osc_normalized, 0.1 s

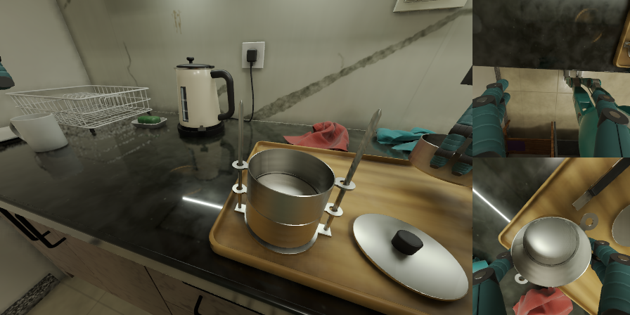R 530 -261 942, 0 0 -100, -75 66 0, 98, tips 0 -58 146, 12 57 147, -12 57 147. L 275 343 1065, 0 0 -100, 0 -100 0, 126, tips 0 75 145, 12 -74 147, -12 -74 147. Base. Head 18 30. Camera 194 27 1068, 82 26 -50, 30 -95 0

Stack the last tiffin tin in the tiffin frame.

[-0.021, 0.037, 0.079, 0.000, -0.001, -0.039, -0.32, 0.000, 0.000, 0.000, 0.000, 0.000, 0.000, 0.000, 0.000, 0.000, 0.000, 0.000, 0.000, 0.000, 0.000, 0.000, -1.00, 0.000, 0.000, 0.000, 0.000, 0.000, 0.000, 0.000, 0.000, 0.000, 0.000, 0.000, 0.000, 0.000, 0.000]
